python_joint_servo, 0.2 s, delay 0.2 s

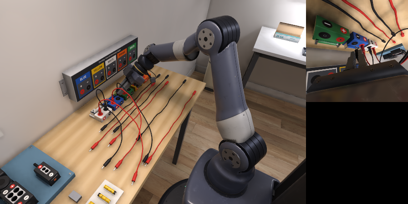R joints 22 40 79 51 63 -104, 603 -55 72, 39 59 -71, -83 56 0, 10. Torso joints 361. Base. Camera 146 486 625, 35 -67 -66, -86 -51 7
arm.servo_j([0.389, 0.692, 1.372, 0.895, 1.094, -1.810])
arm.gripper.move(0.010)
torso.move(0.361)
base.move(0.000, 0.000, 0.000)

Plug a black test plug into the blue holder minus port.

arm.servo_j([0.389, 0.692, 1.375, 0.894, 1.091, -1.814])
arm.gripper.move(0.000)
